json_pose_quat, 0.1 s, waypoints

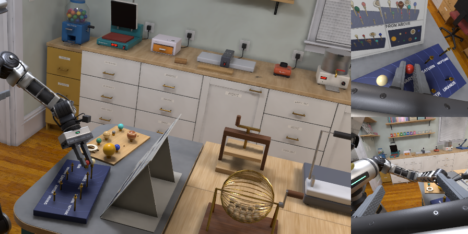R 372 -97 1257, -26 96 -7, 95 27 13, 110. L 600 122 1007, 70 -13 -70, -18 -98 0, 17. Camera 1536 -968 1826, -45 81 -39, 84 53 13
{"right": {"position": [0.372, -0.097, 1.257], "rotation": [0.513, -0.406, -0.609, -0.449], "gripper": 0.110}, "left": {"position": [0.600, 0.122, 1.007], "rotation": [0.034, 0.919, -0.084, 0.385], "gripper": 0.017}}

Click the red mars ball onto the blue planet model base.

{"right": {"position": [0.372, -0.097, 1.258]}, "left": {"position": [0.608, 0.122, 0.996], "rotation": [0.034, 0.919, -0.077, 0.386], "gripper": 0.009}}
